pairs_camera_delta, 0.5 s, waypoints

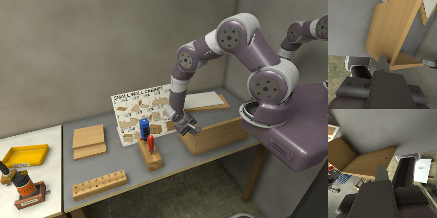R 500 30 1158, -45 87 22, 88 37 30, 0. L 143 117 1037, 44 46 77, 69 -72 4, 0. Base. Camera 1659, -2 -82 -57

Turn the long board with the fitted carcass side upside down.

R: position x=+5 y=+5 z=+4 rotation rx=+1.2 ry=+0.0 rz=+0.9 | L: position x=-3 y=+8 z=-1 | base forward=+0 left=+0 turn_left=+0.0
